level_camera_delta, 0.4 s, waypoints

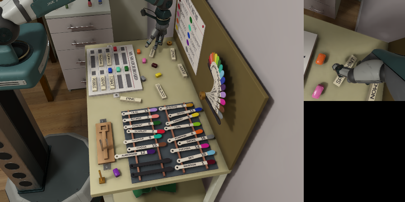R 35 797 1055, -19 79 -58, 24 61 76, 0, tips 63 42 114, 20 43 119, 5 40 64. Base. Camera 1633, 1 75 67, 100 -2 0

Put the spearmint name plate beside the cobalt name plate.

R505500504501499499500t500500500i500501500m500500500 B500500500
